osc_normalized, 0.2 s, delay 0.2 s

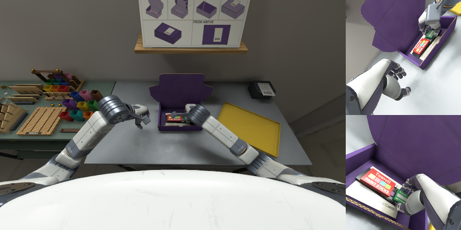R 477 -89 843, 2 0 -100, 100 0 2, 32, tips 15 21 124, 21 67 125, 4 68 125, -13 66 121, -27 65 109. L 398 147 922, -13 5 -99, -93 34 14, 34, tips 15 -22 124, 21 -71 125, 4 -71 125, -13 -71 121, -28 -73 110. Base. Head 0 57. Camera 120 0 1428, 54 0 -84, 0 -100 0

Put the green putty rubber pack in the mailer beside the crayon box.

[0.000, 0.000, 0.000, 0.000, 0.000, 0.000, 0.11, -0.004, -0.036, 0.001, -0.001, 0.048, 0.001, 0.000, 0.043, 0.001, 0.002, 0.036, 0.001, 0.000, 0.058, 0.000, 0.000, 0.000, 0.000, 0.000, 0.000, 0.000, 0.18, 0.000, 0.000, 0.000, 0.000, 0.000, 0.000, 0.000, 0.000, 0.000, 0.000, 0.000, 0.000, 0.000, 0.000, 0.000, 0.000, 0.000, 0.000, 0.000, 0.000]
